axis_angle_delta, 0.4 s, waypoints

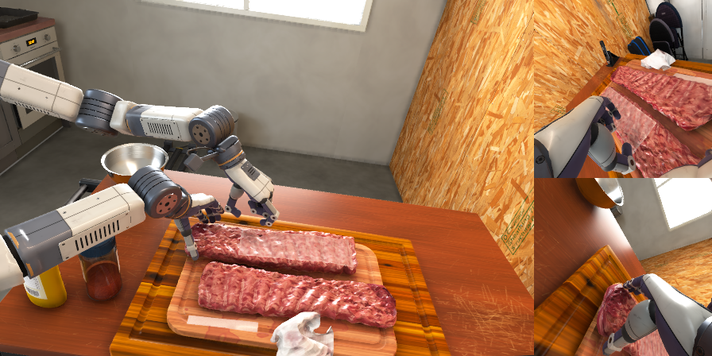R 655 150 1019, 37 0 -93, 1 100 0, 96, tips 15 -12 123, 21 106 124, 4 106 125, -13 107 122, -28 104 102. L 760 160 1072, 3 -1 -100, -95 31 -3, 29, tips 16 -16 107, 16 -77 108, 6 -44 75, -10 -40 66, -21 -39 59. Camera 789 -447 1590, -1 84 -55, 99 8 11

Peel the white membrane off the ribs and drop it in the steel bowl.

right position: 0.0 -0.1 -0.4; rotation: 0.34 -0.93 0.15 0.1; gripper: 8.4; thumb: 0.0 1.0 0.1; index: 0.0 -1.0 0.1; middle: 0.0 -0.9 0.0; ring: 0.0 -0.9 0.0; little: 0.0 -0.6 0.3
left position: 0.0 -1.2 -3.7; rotation: -0.52 -0.67 -0.54 0.1; thumb: 0.0 0.0 0.0; index: 0.0 0.0 0.0; middle: 0.0 0.0 0.0; ring: 0.0 0.0 0.0; little: -0.1 0.0 0.1
